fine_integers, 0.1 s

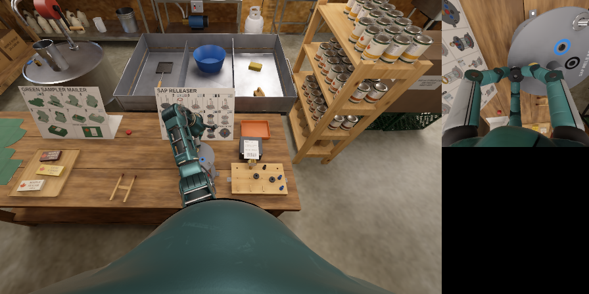R 576 130 203, -1 1 -100, -79 62 1, 22, tips 0 -19 150, 18 10 151, -16 9 151. Base. Head 1 57. Camera 100 2 900, 54 1 -84, 3 -100 0
57599,12976,20275,13706,-28249,-127,2191,0,-1949,14965,1754,1013,15118,-1560,901,15103,0,0,0,255,10008

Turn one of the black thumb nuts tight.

57604,13072,20365,6595,-30681,-6,721,0,-1349,14665,354,213,14418,-160,101,14403,11,0,0,258,10008
